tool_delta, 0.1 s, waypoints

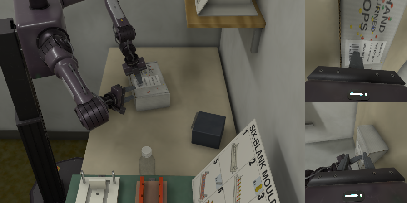R -114 1026 1314, 66 25 71, -17 97 -18, 40. L -82 1075 1473, 25 97 5, 94 -26 21, 0. Base. Camera 1174, -1 64 77, 100 2 0

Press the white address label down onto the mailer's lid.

R500500501500501500500 L503509481501501499501 B500500500
